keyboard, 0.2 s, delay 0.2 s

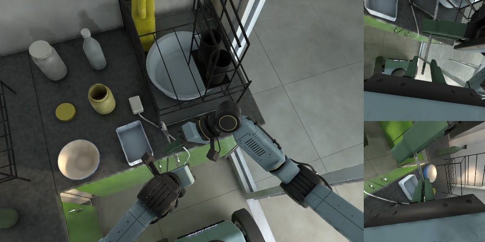R 11 801 190, -74 60 -30, -59 -80 -15, 5. L 46 802 123, 30 87 40, 84 -44 32, 32. Camera 1824, 6 94 33, 100 -6 0

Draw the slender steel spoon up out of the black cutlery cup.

R> x5 L> x32
